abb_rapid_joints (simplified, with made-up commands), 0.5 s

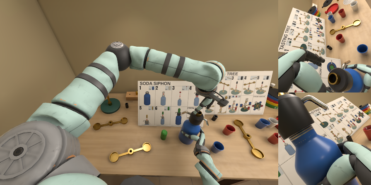R joints 11 8 -33 93 -19 -22 122, 497 15 98, 44 87 -24, 89 -45 1, 74, tips 13 -4 103, 18 83 103, 4 82 105. L joints 99 40 -84 96 101 -78 79, 493 4 270, -18 8 -98, -89 40 20, 81, tips 12 10 103, 17 -88 105, 3 -89 106. Torso joints 309. Base. Head 34 38. Camera 96 49 646, 61 44 -66, 56 -83 -4
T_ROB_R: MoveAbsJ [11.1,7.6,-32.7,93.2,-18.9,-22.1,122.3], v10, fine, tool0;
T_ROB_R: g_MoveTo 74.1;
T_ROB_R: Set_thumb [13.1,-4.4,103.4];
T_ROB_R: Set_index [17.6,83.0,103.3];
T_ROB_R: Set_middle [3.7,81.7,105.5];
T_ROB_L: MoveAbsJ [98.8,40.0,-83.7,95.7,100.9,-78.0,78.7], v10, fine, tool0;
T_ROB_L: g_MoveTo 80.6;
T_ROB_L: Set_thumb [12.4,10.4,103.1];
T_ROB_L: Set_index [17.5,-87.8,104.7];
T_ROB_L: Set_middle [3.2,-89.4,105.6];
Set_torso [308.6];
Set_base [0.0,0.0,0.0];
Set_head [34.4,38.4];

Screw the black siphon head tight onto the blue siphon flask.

T_ROB_R: MoveAbsJ [11.3,7.0,-32.3,91.5,-19.6,-20.9,122.1], v20, fine, tool0;
T_ROB_R: g_MoveTo 59.2;
T_ROB_R: Set_thumb [14.8,41.2,97.6];
T_ROB_R: Set_index [17.2,56.6,104.6];
T_ROB_R: Set_middle [3.6,55.3,101.5];
T_ROB_L: MoveAbsJ [98.7,39.8,-83.6,95.2,101.0,-77.9,78.3], v10, fine, tool0;
T_ROB_L: Set_index [17.2,-89.0,103.8];
Set_base [-0.1,0.1,0.0];
